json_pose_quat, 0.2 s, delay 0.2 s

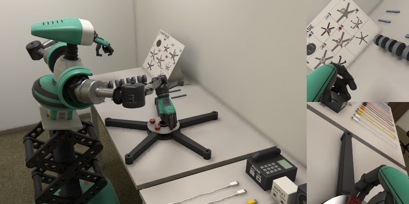R 479 -318 67, 6 -1 -100, -12 -99 0, 21, tips 13 26 124, 23 61 125, 6 63 125, -10 43 55, -22 42 51. L 356 462 183, 1 1 -100, -97 26 -1, 21, tips 17 -22 107, 17 -72 108, 7 -44 75, -9 -40 66, -22 -39 60. Base. Camera -115 -1652 954, 31 83 -46, 93 -37 -3
{"right": {"position": [0.479, -0.318, 0.067], "rotation": [0.002, 0.998, -0.060, 0.031], "gripper": 0.021, "thumb": [0.013, 0.026, 0.124], "index": [0.023, 0.061, 0.125], "middle": [0.006, 0.063, 0.125], "ring": [-0.010, 0.043, 0.055], "little": [-0.022, 0.042, 0.051]}, "left": {"position": [0.356, 0.462, 0.183], "rotation": [0.009, -0.610, 0.792, 0.000], "gripper": 0.021, "thumb": [0.017, -0.022, 0.107], "index": [0.017, -0.072, 0.108], "middle": [0.007, -0.044, 0.075], "ring": [-0.009, -0.040, 0.066], "little": [-0.022, -0.039, 0.060]}, "base": [0.000, 0.000, 0.000]}

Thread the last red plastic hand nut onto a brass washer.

{"right": {"position": [0.477, -0.317, 0.067], "rotation": [0.010, 0.949, -0.314, 0.021], "gripper": 0.007, "thumb": [0.017, 0.046, 0.118], "index": [0.022, 0.054, 0.122], "middle": [0.005, 0.053, 0.121], "little": [-0.021, 0.042, 0.051]}, "left": {"position": [0.356, 0.462, 0.182], "thumb": [0.016, -0.022, 0.107], "index": [0.017, -0.071, 0.108], "middle": [0.006, -0.044, 0.075], "ring": [-0.010, -0.040, 0.065], "little": [-0.021, -0.039, 0.059]}}
